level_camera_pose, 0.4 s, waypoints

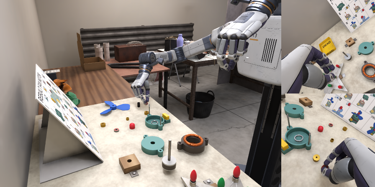R 15 408 905, 24 94 -24, -69 0 -72, 0, tips 15 36 124, 16 56 125, 6 44 67, -10 42 60, -22 40 54. L 236 140 533, 0 100 0, 92 0 40, 4, tips 15 -37 124, 24 -56 125, 6 -56 125, -10 -40 66, -22 -39 59. Base. Camera 462, -1 38 92, 100 2 0
R504602476524594476431500428000t500500500i500500500m500500500r500500500l500500500 L559535383500600500592500540004t500500500i500500500m500500500r500500500l500500500 B500500500

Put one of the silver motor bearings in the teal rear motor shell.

R507588462525594477435499424000t500501499i500499499 Lt501500501
